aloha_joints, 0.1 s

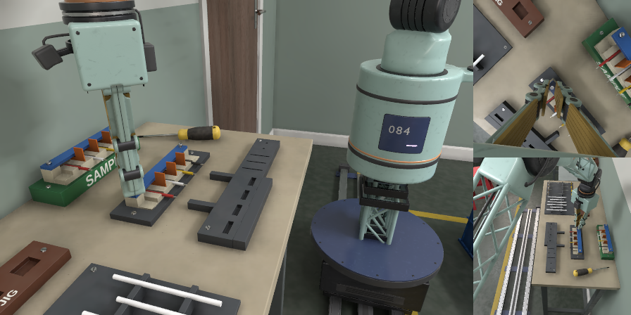R joints 34 48 83 0 49 -165, 772 -506 59, 0 0 -100, -75 -66 0, 14. Torso joints 66. Base. Camera 1170 -202 336, -85 -27 -46, -29 96 -2
[0.598, 0.843, 1.445, 0.000, 0.855, -2.884, 0.08, 0.066, 0.000, 0.000, 0.000]

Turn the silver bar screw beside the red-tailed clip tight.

[0.598, 0.843, 1.446, 0.001, 0.855, -2.643, 0.05, 0.066, 0.000, 0.000, 0.000]
